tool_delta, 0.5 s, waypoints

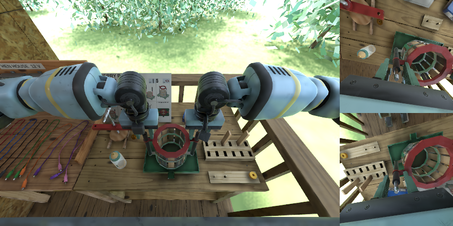R 103 392 237, 0 100 0, -100 0 0, 38. L -92 391 238, 0 100 1, 100 0 0, 39. Base. Head 0 48. Camera 589, 0 75 67, 100 0 0

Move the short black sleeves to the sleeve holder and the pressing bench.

R500499496500500500462 L500500495500500500461 B500500500
